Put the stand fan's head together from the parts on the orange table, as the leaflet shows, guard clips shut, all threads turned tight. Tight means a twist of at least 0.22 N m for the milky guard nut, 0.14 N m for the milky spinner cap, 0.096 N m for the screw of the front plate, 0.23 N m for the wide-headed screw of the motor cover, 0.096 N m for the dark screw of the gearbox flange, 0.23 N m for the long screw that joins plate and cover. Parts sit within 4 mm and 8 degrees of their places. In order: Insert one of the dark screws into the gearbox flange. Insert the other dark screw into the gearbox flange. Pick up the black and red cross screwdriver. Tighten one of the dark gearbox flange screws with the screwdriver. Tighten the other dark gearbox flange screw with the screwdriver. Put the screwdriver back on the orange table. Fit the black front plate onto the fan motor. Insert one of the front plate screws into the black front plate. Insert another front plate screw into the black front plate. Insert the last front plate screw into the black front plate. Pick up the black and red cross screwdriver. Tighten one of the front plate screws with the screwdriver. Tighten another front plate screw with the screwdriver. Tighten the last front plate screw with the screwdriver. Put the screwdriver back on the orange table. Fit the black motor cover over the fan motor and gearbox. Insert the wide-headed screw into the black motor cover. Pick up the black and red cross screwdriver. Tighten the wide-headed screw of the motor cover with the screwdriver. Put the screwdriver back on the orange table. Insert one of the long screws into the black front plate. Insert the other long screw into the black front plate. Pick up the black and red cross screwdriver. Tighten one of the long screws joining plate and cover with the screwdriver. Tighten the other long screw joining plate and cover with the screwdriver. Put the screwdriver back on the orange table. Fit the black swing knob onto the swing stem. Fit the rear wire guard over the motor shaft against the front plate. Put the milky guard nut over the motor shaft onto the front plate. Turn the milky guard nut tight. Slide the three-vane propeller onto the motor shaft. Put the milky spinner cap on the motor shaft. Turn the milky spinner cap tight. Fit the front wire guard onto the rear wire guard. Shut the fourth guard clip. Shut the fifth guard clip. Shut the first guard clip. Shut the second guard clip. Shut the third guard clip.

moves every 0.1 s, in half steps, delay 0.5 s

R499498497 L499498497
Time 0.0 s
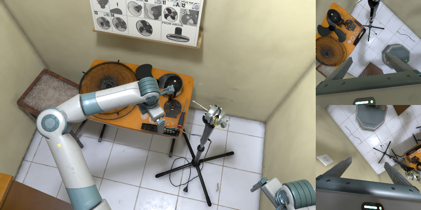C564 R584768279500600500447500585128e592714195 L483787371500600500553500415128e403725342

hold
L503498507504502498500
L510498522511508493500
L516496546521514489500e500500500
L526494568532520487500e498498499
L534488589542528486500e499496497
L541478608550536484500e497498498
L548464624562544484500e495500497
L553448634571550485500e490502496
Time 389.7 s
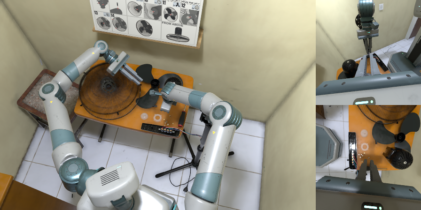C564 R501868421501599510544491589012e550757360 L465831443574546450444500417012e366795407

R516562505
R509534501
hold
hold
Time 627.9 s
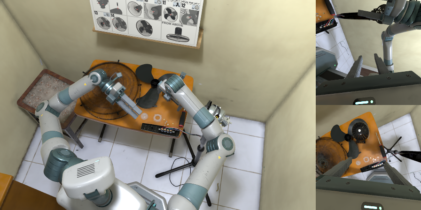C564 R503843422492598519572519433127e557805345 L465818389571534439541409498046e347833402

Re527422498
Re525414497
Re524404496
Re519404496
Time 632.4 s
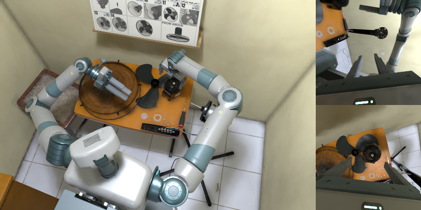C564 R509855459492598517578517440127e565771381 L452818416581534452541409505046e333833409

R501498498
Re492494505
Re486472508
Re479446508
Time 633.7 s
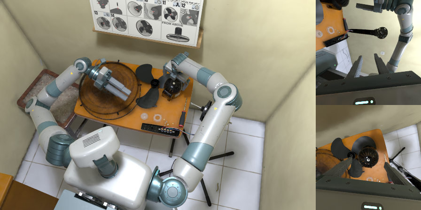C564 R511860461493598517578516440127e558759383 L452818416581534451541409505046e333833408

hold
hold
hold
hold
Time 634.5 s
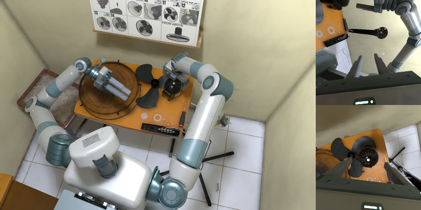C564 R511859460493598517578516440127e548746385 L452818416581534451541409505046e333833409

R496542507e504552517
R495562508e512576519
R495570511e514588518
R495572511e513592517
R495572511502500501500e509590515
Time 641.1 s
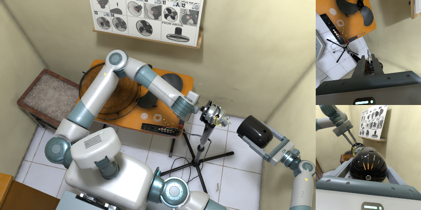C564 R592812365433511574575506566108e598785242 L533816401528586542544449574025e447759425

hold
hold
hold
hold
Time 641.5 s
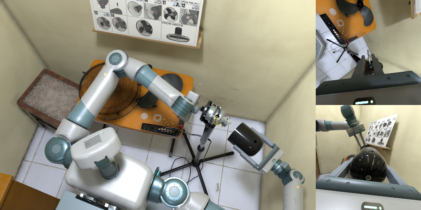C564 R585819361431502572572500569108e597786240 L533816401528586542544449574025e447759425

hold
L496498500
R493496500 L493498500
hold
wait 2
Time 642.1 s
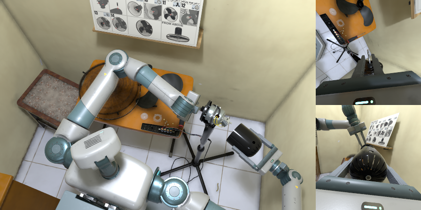C564 R584819361430503572572499570108e597786240 L533816401528586542544449574025e447759425

hold
L501510506
L506522513
L512534519
L513536520
L509526515
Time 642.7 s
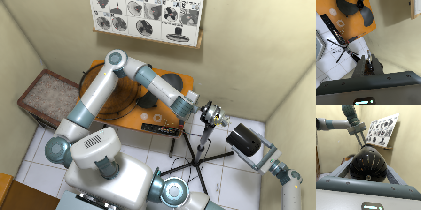C564 R583819361430503572572499570108e597786240 L533816401528586542544449574025e447759425

hold
L499504502
hold
hold
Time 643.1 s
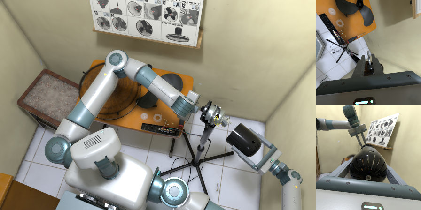C564 R584819361430503572572499570108e597786240 L534821404528586542544449574025e447762425

hold
L498498499500498500475
hold
hold
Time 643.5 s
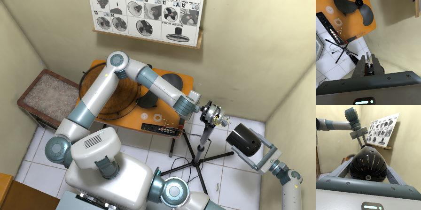C564 R584819361430503572572499570108e597786240 L535823405528586542544449574025e447763426

hold
hold
hold
L502498504500510500500
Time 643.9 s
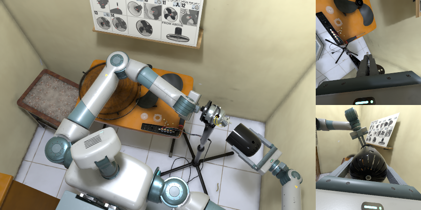C564 R583819361430503572572499570108e597786240 L535823405527586543544449574007e447763426

L507498511500518500500
L511498516500526500500
L514498518501530498500
L515498517501530498500
L515498517501530498500
hold
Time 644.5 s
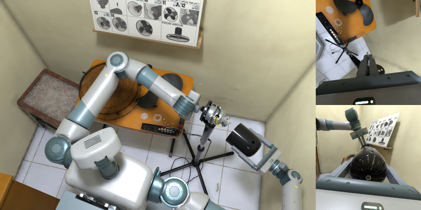C564 R584819361430503572572499570108e597786240 L536823406529586541547450573007e446764426

L506498506
hold
L500498500498502499500
hold
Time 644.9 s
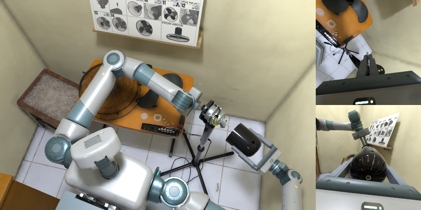C564 R583819361430503572572499570108e597786240 L538823408535586536558450564007e442765429

hold
hold
R483490515
R468486532
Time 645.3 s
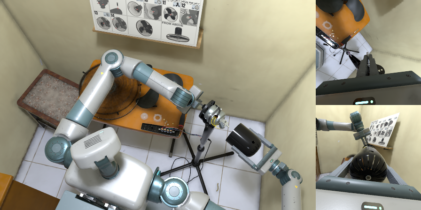C564 R583819361430503572572499570108e597786240 L539823409537586535561449561007e441765430

R455486545
R449490548
R449494548
R450496546
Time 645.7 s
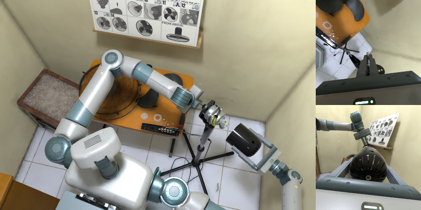C564 R583819362430503572572499570108e597786240 L539823409537586534561450561007e441765430

R450498546
R450498546
R449498548
R451498545
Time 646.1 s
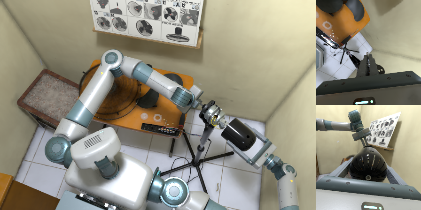C564 R575818370430503572572499570108e599785244 L539823409537586534561450561007e441765430

R464498532
hold
R490496508
hold
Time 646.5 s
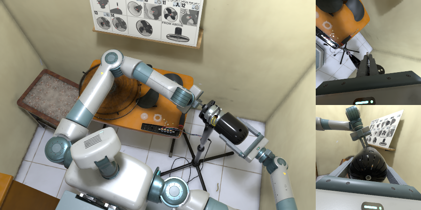C564 R569818376430503572572499570108e602785250 L539823409537586534561450561007e441765430

hold
hold
R501500498505502503500
R504500493510502506500
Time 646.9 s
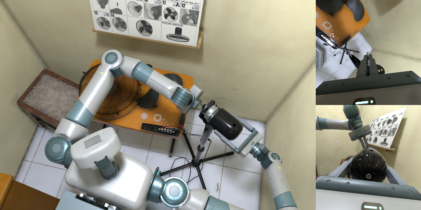C564 R565818380430503571571500570108e603785253 L539823409537586534561450561007e441765430

R506500494
hold
hold
hold
hold
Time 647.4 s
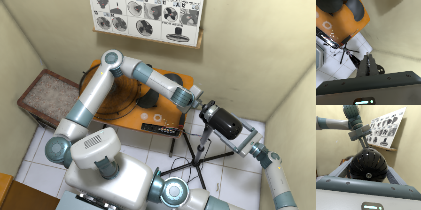C564 R565818380430502571571500570108e603785253 L539823409537586534561450561007e441765430

R496498502502502501500
R492498505
R489500510
R486500510
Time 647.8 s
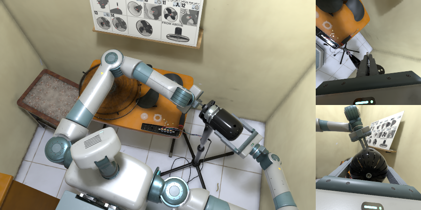C564 R565818379430498571571499570108e603785254 L539823409537586534561450561007e441765430

R489500510503500502500
R493498503502500501500
hold
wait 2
R492498502
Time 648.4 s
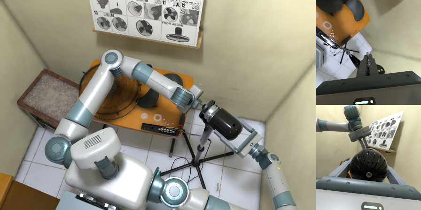C564 R564819381430498572572499570108e604785255 L539823409537586534561450561007e441765430

R489498507502500501500
R484498511
R484498514
R484498514502500501500
R485498512
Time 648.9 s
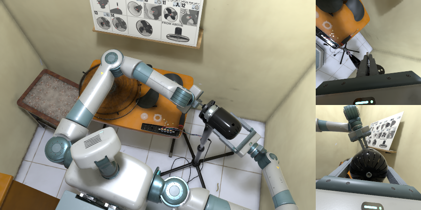C564 R564819381430497572572499570108e604785255 L539823409537586534561450561007e441765430

R487498509502500501500
hold
hold
hold
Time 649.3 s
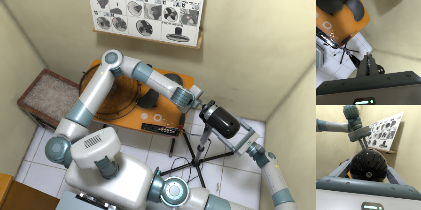C564 R562819383430496572572499570108e605785258 L539823409537586534561450561007e441765430

R498496499
hold
hold
R493498503
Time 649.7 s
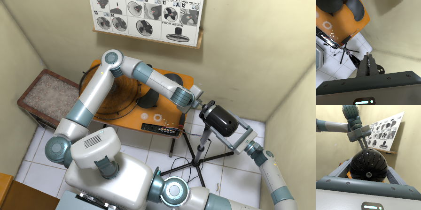C564 R561819384430495572572499570108e605785259 L539823409537586534561450561007e441765430

R487498509
R484498514
R482496514
R483496515
R483496513
R486496510502500501500
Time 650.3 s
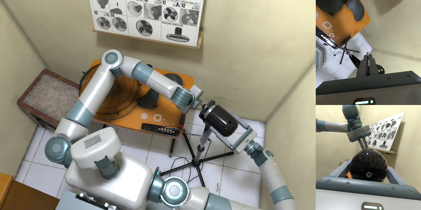C564 R560819385430495572572499570108e606785260 L539823409537586534561450561007e441765430

hold
R494496501
hold
hold
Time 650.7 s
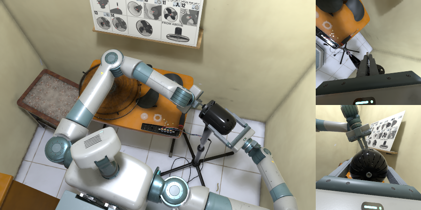C564 R558819388430495572572499570108e606784262 L539823409537586534561450561007e441765430

R494496501
R491496504 L499498497
R490496505 L500498496
R489496507 L501498494
R489496507
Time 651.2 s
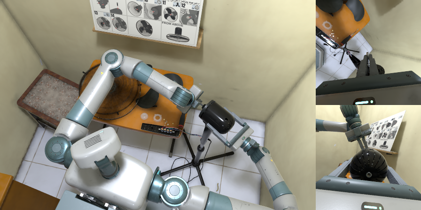C564 R557819388431495572572499570108e607784263 L539823409537586534561450561007e441765430

R489496507 L503498492
R487496509
R485496512 L504496490
R484496514 L506496490
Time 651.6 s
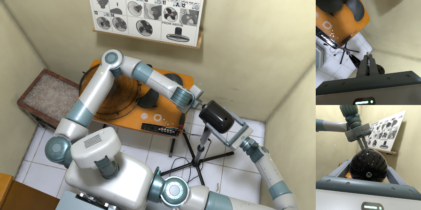C564 R556819389430495572572499570108e607784264 L539823409537586534561450561007e441765430

R482496514 L507496488
R481496516
hold
hold
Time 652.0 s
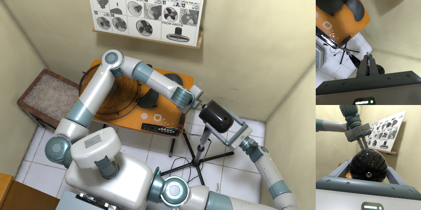C564 R556819389430494572572499570108e607784265 L539823409537586534561450561007e441765429

hold
L507496488498502496500
hold
hold
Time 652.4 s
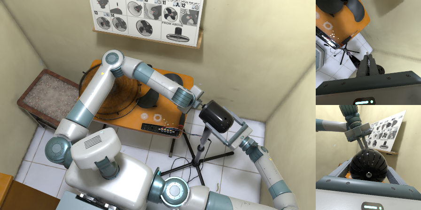C564 R556819390431494572572499570109e607784265 L539823409536587535561450561007e442765429

hold
R489496507 L504496490
R493496503 L503496492
R498496499 L500496496
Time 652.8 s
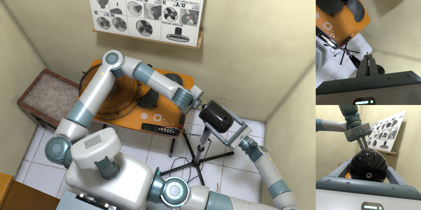C564 R555819390430494572572499570108e607784266 L539823409536586535561450561007e442765429

R500496496 L498496496
R504496493 L496498500
R506496490
L494498501
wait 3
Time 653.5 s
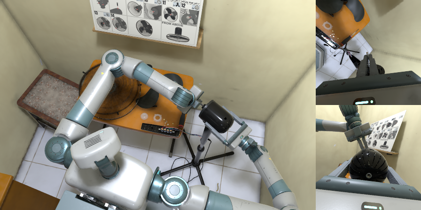C564 R555819390430494572572499570108e607785265 L539823409537586534561450561007e441765429

hold
R496496502 L496498500
R492496505 L497498498
R490496508 L498498496
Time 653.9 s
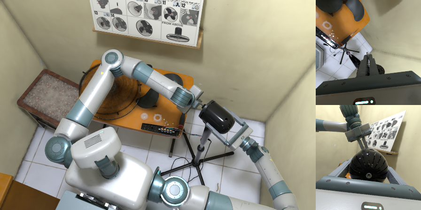C564 R557819389430494572572499570108e607784264 L539823409537586534561450561007e441765430

R487496509 L500496496
R487496509
R485496509 L501496494
R484496511 L503496492
R482496514
L504496490
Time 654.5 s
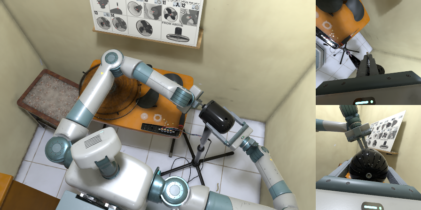C564 R556819390430495572572499570108e607784265 L539823409537586534561450561007e441765430

hold
hold
R485496509 L505498492
R489496507 L503498492
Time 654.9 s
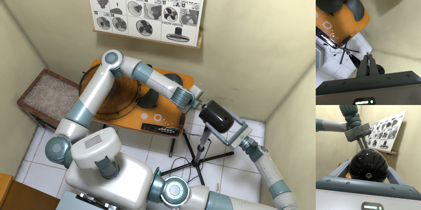C564 R556819390430494572572499570108e607784265 L539823409537586534561450561007e441765430

R491496504 L501498494
R494496501 L500498496
R497496498 L497496498
R499496497
R500496496 L496496500
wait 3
R497496498500500500520
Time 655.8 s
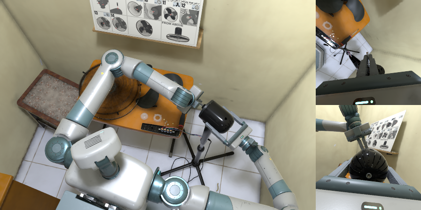C564 R556819390430494572572499570108e607785265 L539823409537586534561450561007e441765429

L497496498
R496498500
hold
hold
hold
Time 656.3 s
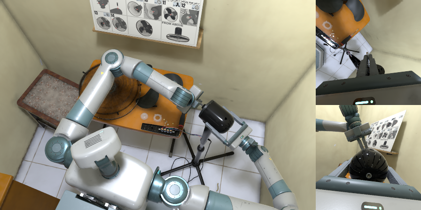C564 R556819390430495572572499570111e607785265 L539823409537586534561450561007e441765430

hold
hold
hold
hold
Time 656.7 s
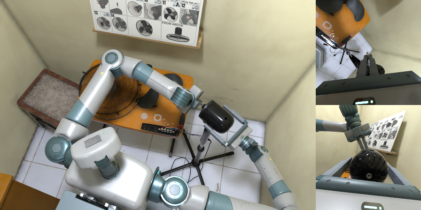C564 R556819390430494572572499570128e607785265 L539823409537586534561450561007e441765430

hold
R521496473 L498496496500500500517
R546496449
R569494427
R571492420501498498489 L496490495
R561480425504494493500 L487468487
R540462436510488485472e479504454 L471450479498500499500
R497432467520478472500 L449462475493500500500
